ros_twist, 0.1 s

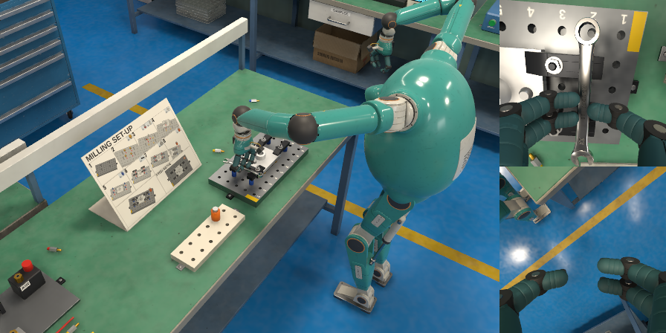R 284 -392 152, 1 1 -100, 82 -57 1, 30, tips 0 -24 130, 12 23 131, -12 23 130. L 442 448 80, -2 0 -100, -2 100 0, 7, tips 0 13 129, 12 -11 131, -12 -11 131. Base. Camera -357 1583 1311, 42 -62 -66, -82 -57 1

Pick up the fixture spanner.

right_twist: {linear: {x: 0.000, y: 0.000, z: 0.000}, angular: {x: 0.00, y: 0.00, z: 0.00}}
right_gripper: {position: 0.030}
right_thumb: {thumb_x: 0.000, thumb_y: 0.000, thumb_z: 0.000}
right_index: {index_x: 0.000, index_y: 0.000, index_z: 0.000}
right_middle: {middle_x: 0.000, middle_y: 0.000, middle_z: 0.000}
left_twist: {linear: {x: 0.000, y: 0.000, z: -0.022}, angular: {x: 0.00, y: 0.00, z: 0.00}}
left_gripper: {position: 0.000}
left_thumb: {thumb_x: 0.000, thumb_y: 0.000, thumb_z: 0.000}
left_index: {index_x: 0.000, index_y: 0.000, index_z: 0.000}
left_middle: {middle_x: 0.000, middle_y: 0.000, middle_z: 0.000}
cmd_vel: {linear: {x: 0.000, y: 0.000}, angular: {z: 0.00}}
